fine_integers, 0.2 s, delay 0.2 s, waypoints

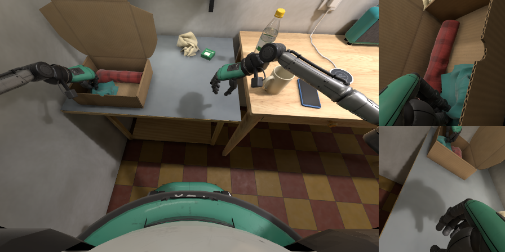R 523 -131 80, 1 1 -100, 34 94 1, 24, tips 15 27 124, 21 67 125, 4 66 125, -13 67 122, -28 69 110. L 592 442 32, 20 24 -95, -77 64 0, 0, tips 13 -39 125, 22 -50 126, 4 -51 126, -13 -47 121, -28 -49 109. Base. Head 0 55. Camera 129 0 543, 46 0 -89, 0 -100 0
52291,-13136,8015,5442,30896,110,2428,1526,2713,12400,2103,6668,12521,400,6615,12516,-1272,6661,12202,-2754,6911,10951,59236,44160,3177,-12089,25722,1945,0,1348,-3932,12525,2205,-4971,12551,351,-5103,12614,-1298,-4670,12146,-2757,-4914,10906,0,0,0,12,9592

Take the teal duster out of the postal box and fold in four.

52295,-13143,8012,5442,30896,110,2549,1517,2664,12386,2086,6723,12462,396,6588,12518,-1250,6689,12284,-2747,6917,10948,59341,44163,3286,-12231,25685,1957,0,1815,-7164,11009,1898,-3275,11773,455,-4141,12154,-1297,-4662,12146,-2772,-4986,10905,-7,2,0,12,9538
